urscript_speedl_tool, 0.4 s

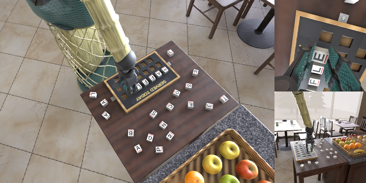R -73 822 447, 0 100 -1, -53 1 85, 29. Base. Camera 1768, -4 89 46, 100 4 0

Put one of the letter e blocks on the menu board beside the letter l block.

speedl(in_tool([-0.020, 0.015, 0.046, -0.01, -0.01, -0.10]), a=5)
rq_move(208)
set_base([0.000, 0.000, 0.000])
